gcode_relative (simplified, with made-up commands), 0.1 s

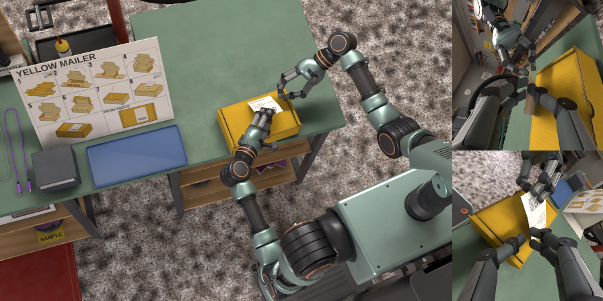R 564 -1 960, -9 75 -66, 65 55 53, 4, tips 0 -11 146, 12 10 147, -12 9 147. L 518 75 975, 61 -76 -22, -43 -8 -90, 0, tips 0 7 144, 12 -5 145, -12 -4 146. Base. Camera -38 529 2583, 29 -17 -94, -41 -91 4

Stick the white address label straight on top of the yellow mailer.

T1 G91 G1 X0.0 Y0.0 Z0.0 A0.0 B0.0 C0.0 S3.8
T2 G91 G1 X-3.0 Y0.3 Z-5.1 A-0.1 B0.6 C0.0 S0.0
